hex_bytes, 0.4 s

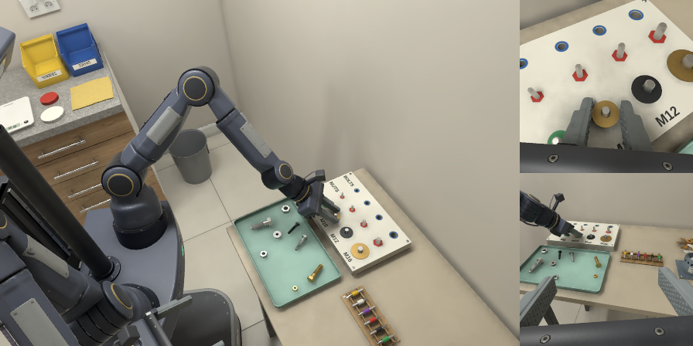R -199 760 293, 76 34 56, 61 -6 -79, 110. L 112 979 682, 70 70 -14, -20 0 -98, 29. Base. Camera 1023, -8 75 66, 99 11 0

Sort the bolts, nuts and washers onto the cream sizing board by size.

8008008008008008000007FD7FF7FB8008008009A5800800800
